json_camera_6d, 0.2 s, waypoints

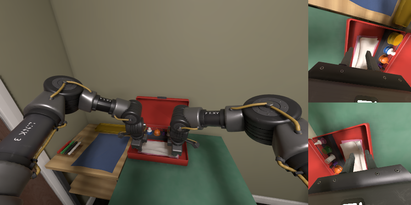R 116 265 633, 5 71 70, -14 70 -70, 32. L -75 246 663, 5 70 72, 17 -71 68, 38. Base. Camera 610, 0 -89 -45
{"right": {"position": [0.116, 0.265, 0.633], "rotation": [0.989, 0.069, -0.134, -0.144, 0.701, -0.699], "gripper": 0.032}, "left": {"position": [-0.075, 0.246, 0.663], "rotation": [-0.985, -0.089, 0.151, 0.169, -0.711, 0.683], "gripper": 0.038}, "base": [0.000, 0.000, 0.000]}

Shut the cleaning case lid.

{"right": {"position": [0.136, 0.251, 0.593], "rotation": [0.989, 0.063, -0.137, -0.140, 0.723, -0.676], "gripper": 0.060}, "left": {"position": [-0.065, 0.197, 0.649], "rotation": [-0.942, -0.225, 0.251, 0.335, -0.700, 0.631], "gripper": 0.078}, "base": [0.000, 0.000, -0.001]}
